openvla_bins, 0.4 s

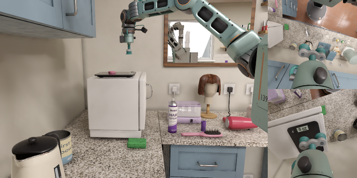R -25 -186 1077, 1 98 19, -9 19 -98, 40. L 96 -366 456, 1 98 18, -8 18 -98, 40. Camera 474, -1 -98 -18

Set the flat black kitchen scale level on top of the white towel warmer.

done
